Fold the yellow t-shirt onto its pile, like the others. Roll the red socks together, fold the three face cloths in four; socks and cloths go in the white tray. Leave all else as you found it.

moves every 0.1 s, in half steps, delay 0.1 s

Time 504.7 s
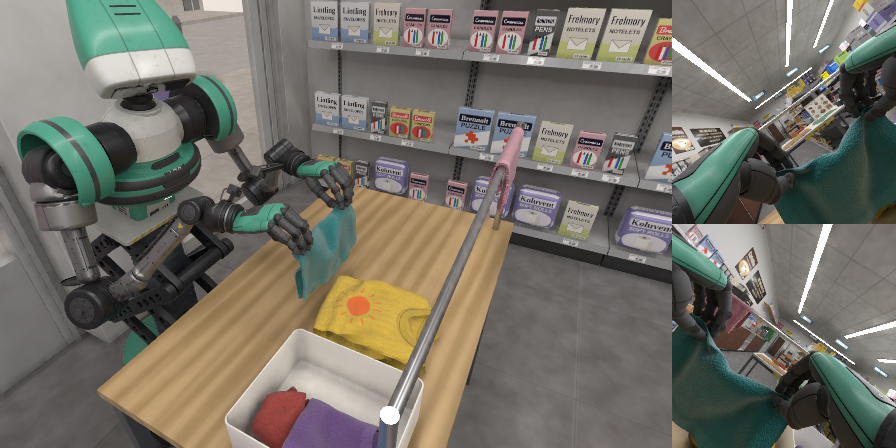C533 R483621411568571483569430483003t516539623i521556625m504558625r488552621l473555610e367656411 L502618446553571453448571548004t516461623i521443625m504442625r488447622l473445610e437656541

R492544502501500506500 L492544505
R491544503501500506500 L491544506504500505500
R491544503501498506500 L491544506504500505500
R491540503501498506500 L491538506504502505500
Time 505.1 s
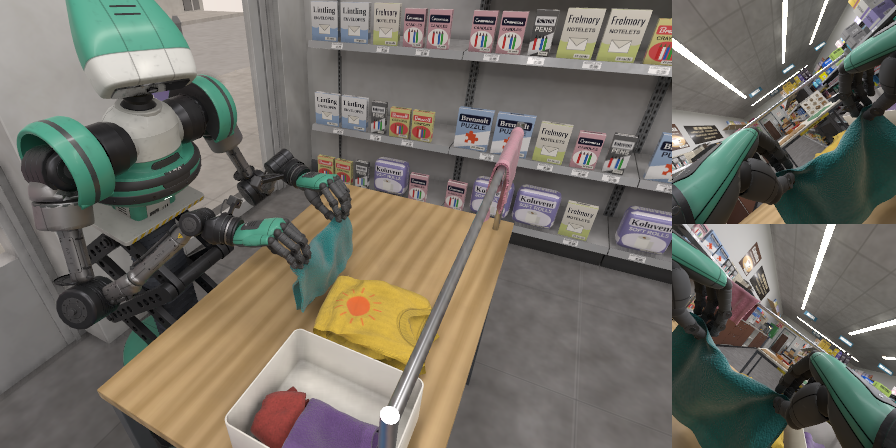C533 R481630412566573484571432483003t516539623i521556625m504558625r488552621l473555610e362657412 L500627447550573454446568550003t516461623i521443625m504442625r488447622l473445610e432657545

R489534502501500506500 L490534505505502503500
R488530504501500506500 L488530507
R487524506501500506500 L487526506502500504500
R486522507501498506500 L486522507504500505500
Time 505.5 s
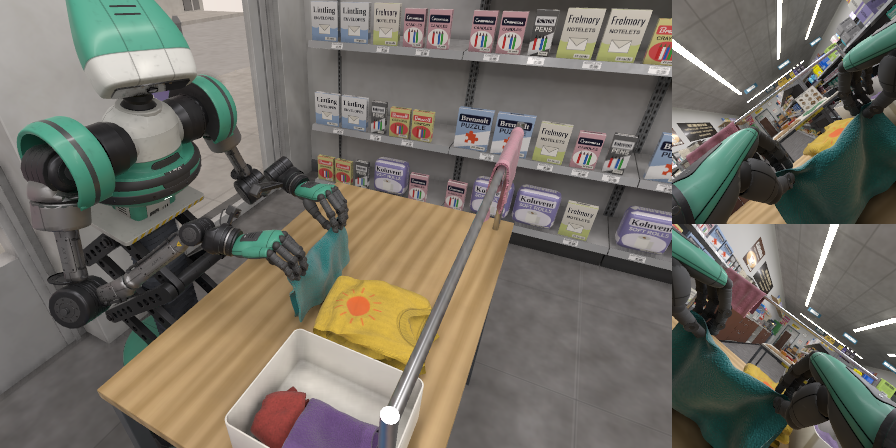C533 R479637412563576485574435483003t516539623i521556625m504558625r488552621l473555610e357657414 L498634449548576456445565552003t516461623i521443625m504442624r488447622l473445610e429658548

R485522509501498506500 L485520509504500505500
R484522511501498506500 L482520510504502505500
R482520510501500506500 L482520510504502505500
R479518510501500506500 L481518511
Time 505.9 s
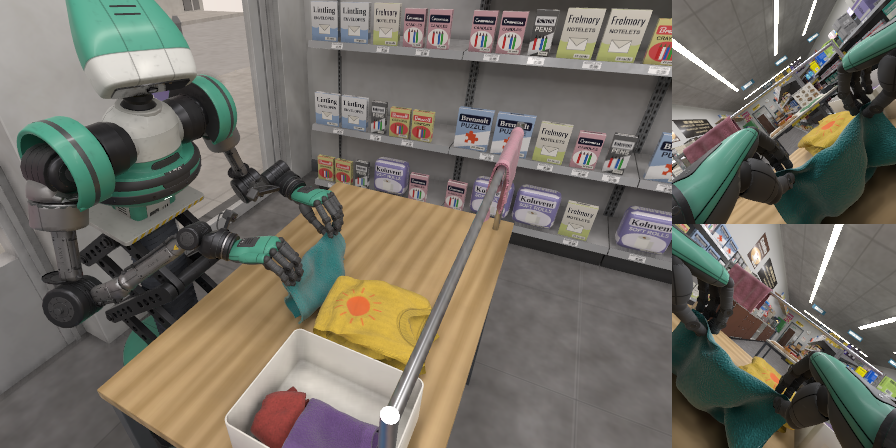C533 R476642414561578486576438483003t516539623i521556625m504558625r488552621l473555610e353658414 L495639450545578457443562554003t516461623i521443625m504442624r488447622l473445610e425658551

R479520510501500506500 L481520511505500503500
R481518511501498506500 L479518510504500505500
R482518510501498506500i500495499 L479518510504500505500
R482518510500500507500 L481518511504502505500
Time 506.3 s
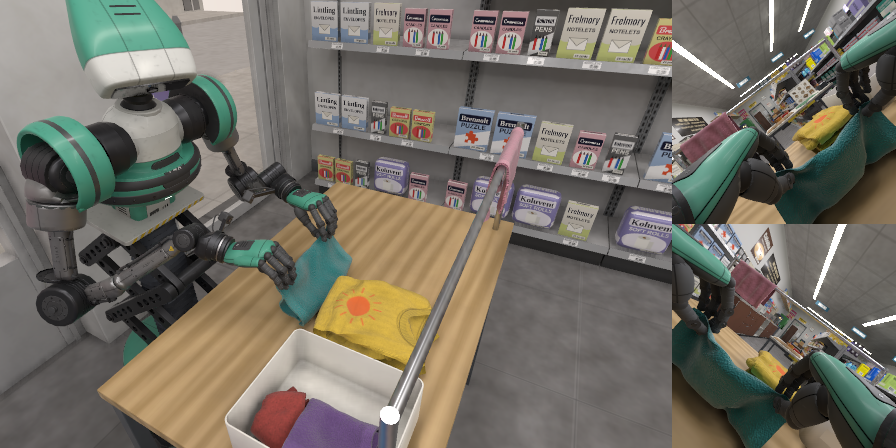C533 R472646416558581487579441483003t516539623i521556625m504558625r488552621l473555610e348658416 L491643452543581459442559556003t516461623i521443625m504442624r488447622l473445610e422658554

R482520510502500508500 L482518510506502506500e495494518
R482520510502498508500r500499500 L484518511506502506500e496496517
R480520509502498508500m501498499 L482522510506500506500e493496515
R479522510502498508500 L479524510507502507500e489498514
